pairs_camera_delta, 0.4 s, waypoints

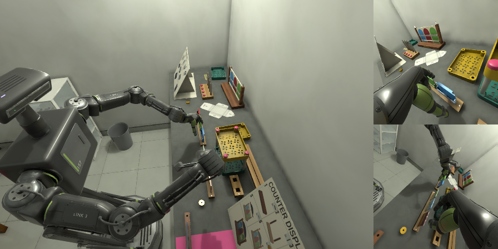R 66 190 781, 9 72 68, -10 -68 73, 13, tips 15 27 125, 15 67 126, 7 43 74, -10 40 66, -21 39 59. L 73 20 1142, 38 72 58, -43 69 -58, 62, tips 15 6 125, 15 -99 126, 6 -43 74, -10 -40 66, -22 -40 59. Base. Camera 925, -8 -72 -69

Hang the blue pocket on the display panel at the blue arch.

R: position x=+0 y=+0 z=+0 rotation rx=+0.0 ry=+0.0 rz=+0.0 grip=-1 thumb thumb_x=+0 thumb_y=+0 thumb_z=+0 index index_x=+0 index_y=+0 index_z=+0 middle middle_x=+0 middle_y=-1 middle_z=-1 ring ring_x=+0 ring_y=+0 ring_z=+0 little little_x=+1 little_y=+0 little_z=-1 | L: position x=-4 y=+13 z=+9 rotation rx=-6.5 ry=-15.8 rz=-22.4 grip=-1 thumb thumb_x=+0 thumb_y=+0 thumb_z=+0 index index_x=+0 index_y=+0 index_z=+0 middle middle_x=+0 middle_y=+0 middle_z=-1 ring ring_x=+0 ring_y=+0 ring_z=-1 little little_x=+0 little_y=+0 little_z=+0 | base forward=+0 left=+0 turn_left=+0.0
